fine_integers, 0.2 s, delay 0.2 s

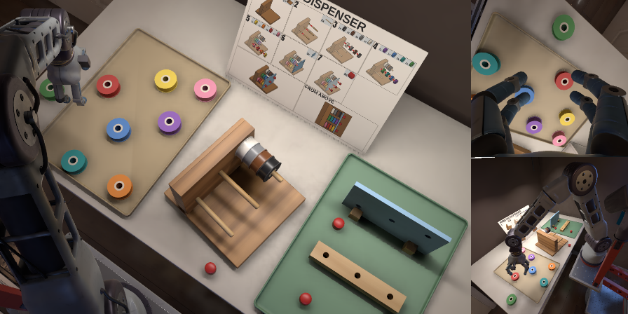R 674 397 148, 6 18 -98, 81 57 15, 65, tips 18 -40 146, 18 41 147, -18 41 147, -18 -40 146. Base. Camera 414 -245 1124, 30 22 -93, 57 -82 -1
67369,39712,14790,-14209,-27512,-2877,6476,1818,-4021,14602,1842,4055,14651,-1842,4094,14662,-1842,-4046,14626,0,0,0

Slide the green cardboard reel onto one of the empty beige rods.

66098,49009,10006,-13568,-29452,-228,6489,1864,-3948,14603,1842,4088,14653,-1842,4088,14663,-1842,-4098,14624,2,6,1
